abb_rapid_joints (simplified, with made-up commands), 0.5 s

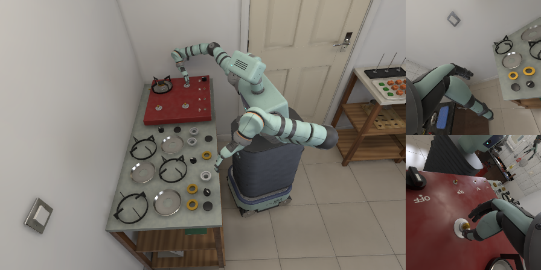R joints 69 105 -79 63 -74 119 14, 380 -583 97, 1 0 -100, -10 100 0, 28, tips 12 20 105, 20 61 105, 5 61 105. L joints 62 134 -19 106 144 -94 59, 400 426 385, 0 0 -100, -97 -25 0, 81, tips 13 10 103, 18 -89 104, 3 -90 105. Torso joints 156. Base. Camera 564 926 1118, -11 -67 -73, -96 26 -9
T_ROB_R: MoveAbsJ [68.9,104.7,-79.0,62.9,-73.8,119.1,14.3], v10, fine, tool0;
T_ROB_R: g_MoveTo 27.8;
T_ROB_R: Set_thumb [12.5,20.3,104.6];
T_ROB_R: Set_index [20.0,60.8,105.4];
T_ROB_R: Set_middle [5.4,60.6,105.1];
T_ROB_L: MoveAbsJ [62.1,133.6,-19.1,106.3,144.0,-93.6,59.1], v10, fine, tool0;
T_ROB_L: g_MoveTo 80.6;
T_ROB_L: Set_thumb [12.7,10.3,103.3];
T_ROB_L: Set_index [17.8,-89.0,104.3];
T_ROB_L: Set_middle [3.5,-89.5,105.2];
Set_torso [155.6];
Set_base [0.0,0.0,0.0];

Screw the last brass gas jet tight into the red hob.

T_ROB_R: MoveAbsJ [89.9,96.5,-94.6,65.9,-121.6,147.6,-50.1], v200, fine, tool0;
T_ROB_R: g_MoveTo 12.8;
T_ROB_R: Set_thumb [13.4,27.6,102.9];
T_ROB_R: Set_index [19.5,55.8,104.1];
T_ROB_R: Set_middle [5.5,56.4,103.8];
T_ROB_L: MoveAbsJ [62.3,133.7,-19.3,106.3,144.1,-93.7,59.0], v10, fine, tool0;
Set_base [0.0,-0.1,0.0];
